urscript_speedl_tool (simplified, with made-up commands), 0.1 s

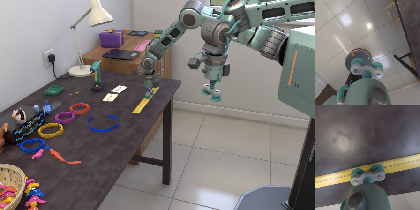R -43 674 1399, 0 100 0, 31 0 95, 40. L 159 383 797, 0 100 0, -45 0 89, 40. Camera 673, 0 46 89, 100 0 0

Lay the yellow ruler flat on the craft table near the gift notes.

right: speedl(in_tool([0.000, 0.000, -0.051, 0.00, 0.00, 0.00]), a=5)
right: rq_move(0)
left: speedl(in_tool([0.000, 0.000, 0.000, 0.00, 0.00, 0.00]), a=5)
left: rq_move(0)
